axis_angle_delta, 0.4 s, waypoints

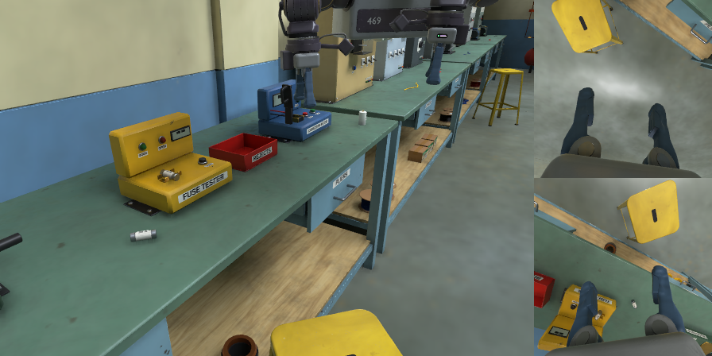R 278 -308 1179, 3 4 -100, 100 3 4, 72. L 310 -46 1221, -1 -3 -100, -88 48 0, 72. Base. Camera 1024 -484 1342, -90 11 -41, 13 99 -2

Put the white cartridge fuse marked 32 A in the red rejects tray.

right position: 0.0 -0.1 0.0; rotation: 0.13 -0.99 -0.05 0.1
left position: 0.0 -0.1 0.0
base: 0.0 0.1 1.0
